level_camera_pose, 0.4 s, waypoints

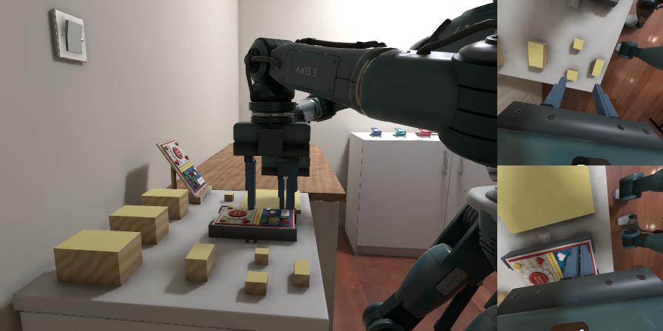R 88 245 767, 0 100 0, 99 0 -14, 4. L 35 153 496, 0 100 0, 99 0 -13, 50. Base. Camera 291, 0 19 98, 100 0 0
R522561442500600500599500486004 L509538374500600500599500487050 B500500500

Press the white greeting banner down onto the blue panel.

R521562436500600500599500486007
